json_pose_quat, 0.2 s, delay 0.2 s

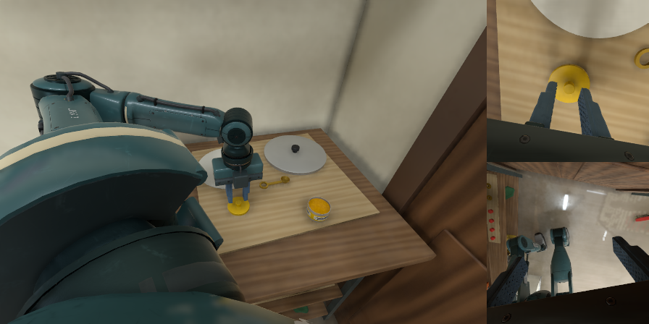R 338 -239 251, 0 0 -100, 1 -100 0, 110. L 278 386 49, -1 0 -100, 93 -37 -1, 29. Base. Head 55 40. Camera 78 70 484, 43 63 -65, 82 -57 0
{"right": {"position": [0.338, -0.239, 0.251], "rotation": [0.002, 1.000, 0.004, -0.001], "gripper": 0.110}, "left": {"position": [0.278, 0.386, 0.049], "rotation": [0.005, -0.828, -0.560, 0.004], "gripper": 0.029}, "base": [0.000, 0.000, 0.000], "head": [0.967, 0.704]}

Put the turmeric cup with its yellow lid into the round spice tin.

{"left": {"position": [0.278, 0.385, 0.048], "rotation": [0.007, -0.828, -0.560, 0.000]}}
